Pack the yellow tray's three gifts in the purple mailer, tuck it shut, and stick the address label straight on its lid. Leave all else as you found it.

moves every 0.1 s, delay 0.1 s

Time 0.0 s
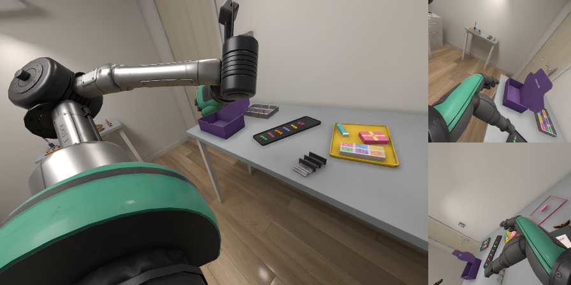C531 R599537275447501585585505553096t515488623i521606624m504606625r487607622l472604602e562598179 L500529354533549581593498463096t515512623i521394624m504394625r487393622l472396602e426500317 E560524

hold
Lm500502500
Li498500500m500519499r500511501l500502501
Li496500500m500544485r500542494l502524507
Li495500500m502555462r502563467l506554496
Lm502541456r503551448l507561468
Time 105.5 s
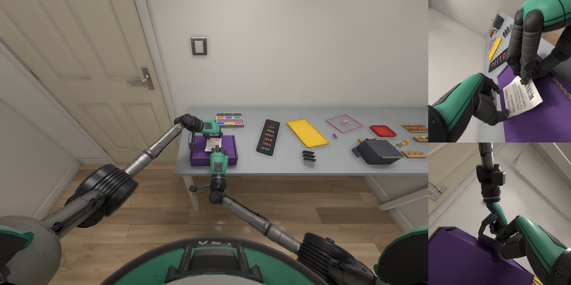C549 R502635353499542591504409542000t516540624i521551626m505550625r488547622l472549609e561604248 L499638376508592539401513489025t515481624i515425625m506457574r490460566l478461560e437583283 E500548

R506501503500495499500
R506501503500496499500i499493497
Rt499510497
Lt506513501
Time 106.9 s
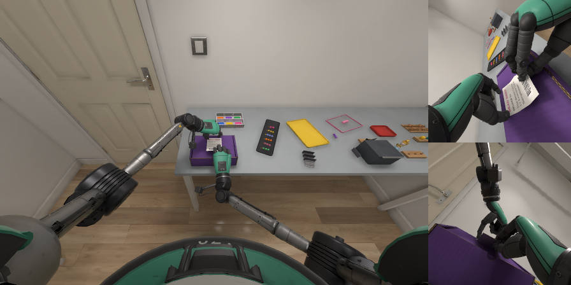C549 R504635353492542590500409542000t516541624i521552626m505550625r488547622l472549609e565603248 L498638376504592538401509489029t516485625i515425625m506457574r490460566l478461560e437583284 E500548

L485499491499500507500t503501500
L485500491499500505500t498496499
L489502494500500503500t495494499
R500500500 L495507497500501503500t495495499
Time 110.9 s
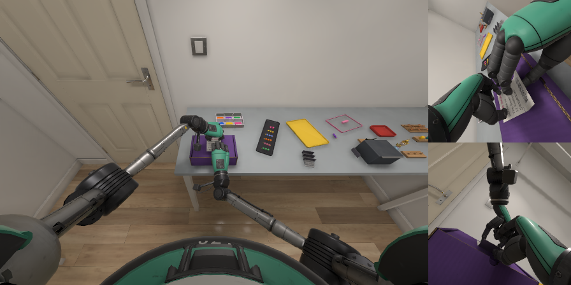C549 R502634355493542591500409542020t512526625i521562626m505561625r488562622l472564609e563603250 L500640373495592538401499489021t512478624i515428625m507457573r490459565l479460559e437583284 E500548

R497501502t509503500
Rt509503500
R497501502t508503500
Rt508503500
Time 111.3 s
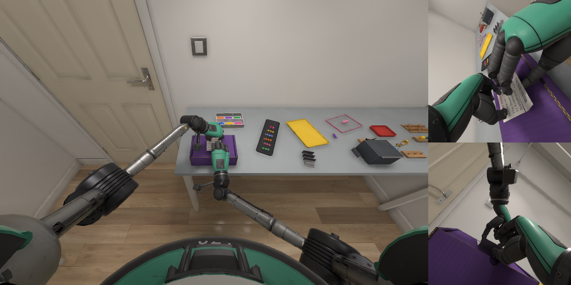C549 R502635356493542591500409542019t514528624i521562626m505561625r488562622l472564609e563603250 L500640373495592538401499489021t512478624i515428625m507457573r490459565l479460559e437583284 E500548

hold
R498501501t507503500
R502501500t497502500
R503501499t494502500
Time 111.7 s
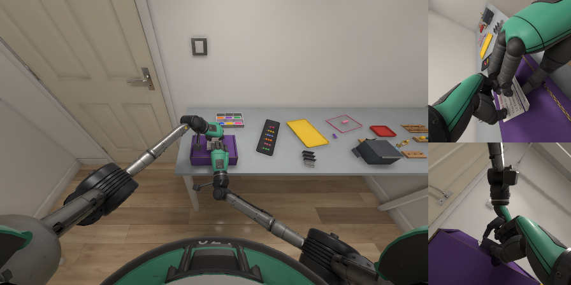C549 R501634355492542591500409542016t521530625i521562626m505561625r488562622l472564609e563603250 L500640373495592538401499489020t512478624i515428625m507457573r490459565l479460559e438583284 E500548

R503500499
R502500499
R501500498t499500500
R500500497
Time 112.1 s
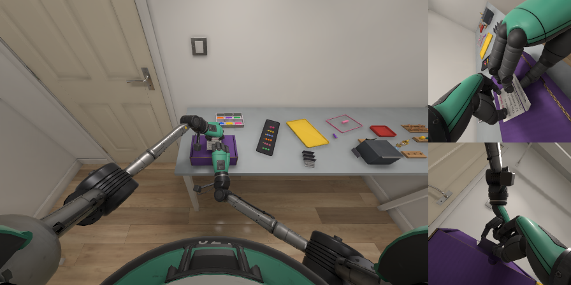C549 R502634354492542590500409542014t516532625i521562626m505561625r488562622l472564609e564603249 L500640373495592538401499489020t512478624i515428625m507457573r490459565l479460559e437583284 E500548

R500500497
hold
hold
hold
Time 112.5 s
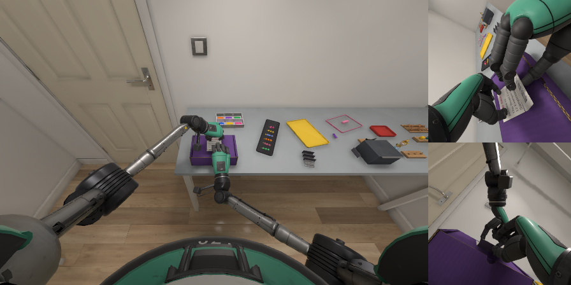C549 R502634352492542590500409542014t515532625i521562626m505561625r488562622l472564609e565603247 L500640373495592538401499489020t512478624i515428625m507457573r490459565l479460559e437583284 E500548

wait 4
R500502503
hold
hold
R500501502
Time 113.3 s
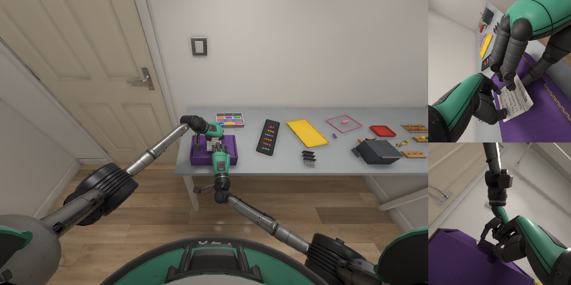C549 R502634352492542590500409542014t515532625i521562626m505561625r488562622l472564609e565603248 L500640373495592538401499489020t512478624i515428625m507457573r490459565l479460559e437583284 E500548

hold
R501500500 L495513500
R503497491e510500493 L495506500498500500500
R507494480e518500485 L493499498
R516489470e528499476 L483497485
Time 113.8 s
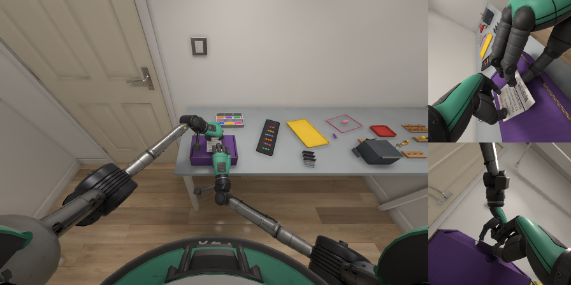C549 R503633349492542590500409542014t515532625i521562626m505561625r488562622l472564609e567603246 L499639373496593537401500489021t513478624i515426625m507457573r490459565l479460559e437583283 E500548

R525484464e535495470 L475498472500500502500
R535481465e542490471 L480504475500500503500t501502500i500499500m500500501r500501501l500501501
R540482471e543485476 L492509489499500504500
R536486480 L500510499499500503500m500500501l500500501
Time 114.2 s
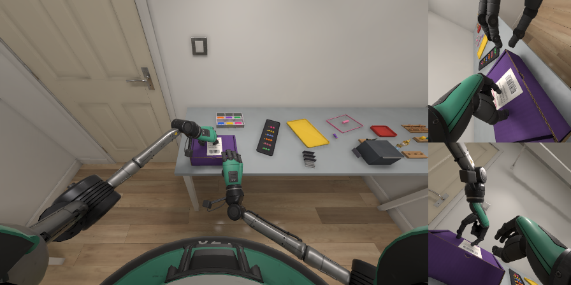C549 R515626335492542590500410543014t515532624i521562626m505561625r488562622l472564609e581601235 L492639365493592538401497489025t515481625i515425625m507457573r490460565l479461559e427586278 E500548

R528490487
R515495494 L499504500499500499500
R504499499 L499498500499500496500i501497501
L511497500500500495500i501496501
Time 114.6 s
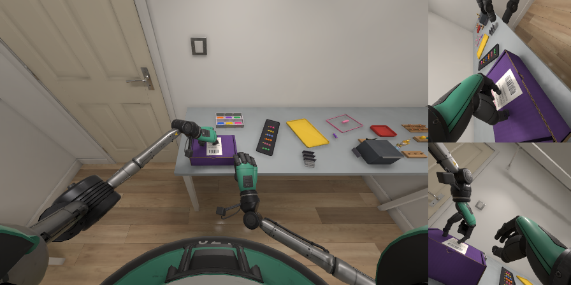C549 R524623329492542590500409543014t515532624i521562626m505561625r488562622l472564609e592596228 L492639365494593537401498489025t515482625i515427625m507457574r490460566l479461560e426586277 E500548

L522498501501500495500
L520504500501500496500i499500500
L508509500500500497500
L502511499499500503500
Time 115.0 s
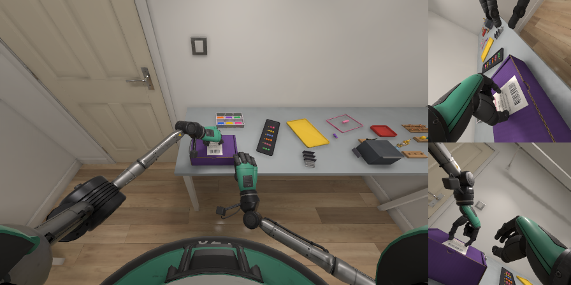C549 R524623330492542590500409542014t515532624i521562626m505561625r488562622l472564609e592596228 L499639365500592538401504489030t514485625i515424625m507457574r490460566l479461560e430587277 E500548

L500510500498500509500t502495500i500501500
L500503501499500506500t504495500
L498498498499500499500t504494499
L497497483500500495500t501499500i501500500
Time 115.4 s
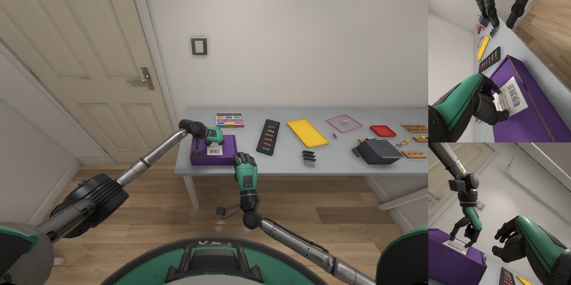C549 R524623330492542590500409542014t515532624i521562626m505561625r488562622l472564609e592596229 L499640365494592538401498489026t514482625i514425625m507457574r490460566l479461560e432587279 E500548

L498498469500500495500
L498505473501500496500
L499510488500500497500
L501510498499500503500t501501500
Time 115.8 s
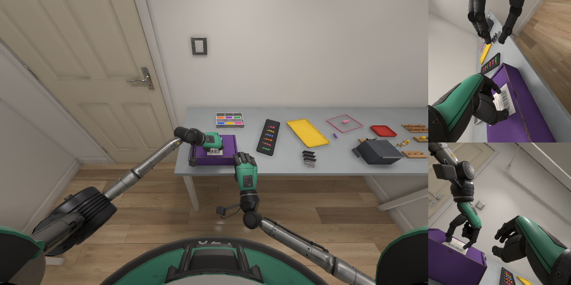C549 R524623330492542590500409542014t515532624i521562626m505561625r488562622l472564609e592596228 L499639356500592538401504489025t514481624i515425625m507457574r490460566l479461560e425590271 E500548

L502509501498500509500
L501502502498500506500t506502500
L495497501499500500500t505501501
L484496501
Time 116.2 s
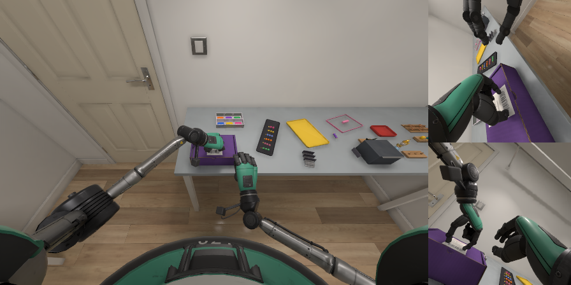C549 R524623330492542590500409542014t515532624i521562626m505561625r488562622l472564609e592596228 L499640355494593537401498489026t515482624i515425625m507457574r490460566l479461560e426590273 E500548

L475497500500500501500t500500501
L481504499499500503500t499499499
L493510500499500504500t498499499
L500509501
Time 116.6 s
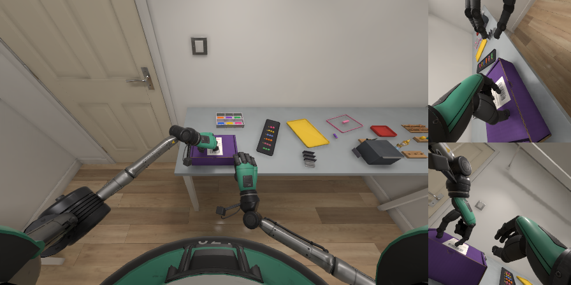C549 R524623330492542590500409542014t515532624i521562626m505561625r488562622l472564609e592596228 L492640355493593537401497489026t516482624i515425625m507457574r490460566l479461560e422589271 E500548

L499509500
L498509501499500502500i500498501
hold
hold
